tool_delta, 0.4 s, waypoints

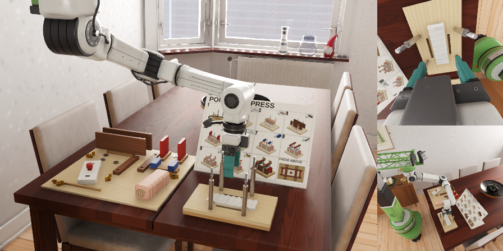R 144 547 1155, 0 100 0, -32 0 -95, 74. Base. Camera 694, 1 33 94, 100 -2 0

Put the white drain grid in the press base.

R500500607501500500500
